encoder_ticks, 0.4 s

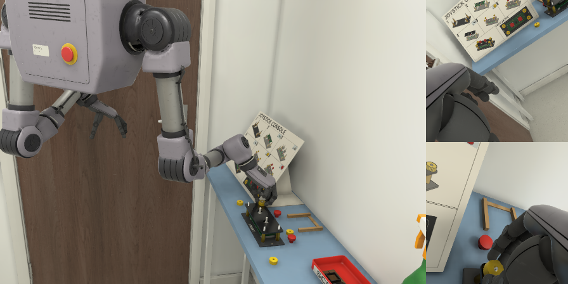R joints 0 5 82 -32 -77 88, 410 -412 864, 2 1 -100, 16 -99 0, 17, tips 15 31 124, 22 62 125, 5 64 126, -12 42 56, -28 40 51. L joints -17 -2 139 25 -94 -39, 320 190 1019, 0 0 -100, -70 72 0, 96, tips 15 12 123, 26 -105 124, 5 -106 125, -16 -106 122, -40 -102 103. Torso joints 615. Base. Camera -721 -684 1484, 87 37 -34, 41 -91 6
2047,2110,2982,1688,1172,3045,17,15,31,124,22,62,125,5,64,126,-12,42,56,-28,40,51,1850,2028,3632,2327,976,1607,96,15,12,123,26,-105,124,5,-106,125,-16,-106,122,-40,-102,103,615,0,0,2048

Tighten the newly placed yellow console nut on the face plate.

2147,2095,2868,1695,997,3293,2,16,49,118,21,53,122,5,52,121,-12,43,55,-27,40,51,1849,2031,3633,2330,976,1609,96,15,12,123,26,-105,124,5,-106,125,-16,-106,122,-40,-102,103,615,0,0,2048
